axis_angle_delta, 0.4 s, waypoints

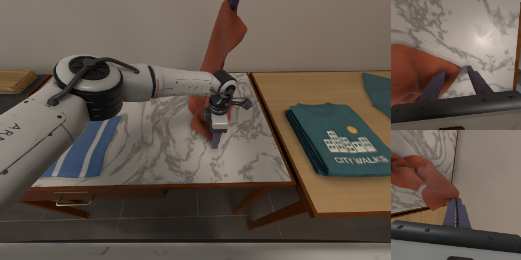R 699 -110 578, 67 1 -74, 74 1 67, 4. L 498 -76 178, -1 0 -100, -100 -3 1, 64. Base. Head 0 52. Camera 145 0 684, 62 0 -79, 0 -100 0

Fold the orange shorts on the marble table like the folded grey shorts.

right position: 0.0 0.0 0.1; rotation: 0.40 -0.91 0.14 0.2; gripper: 0.1
left position: 0.2 -0.1 -0.3; rotation: -0.38 -0.92 0.07 0.3
base: 0.0 0.0 0.0
head: 0.0 -0.2
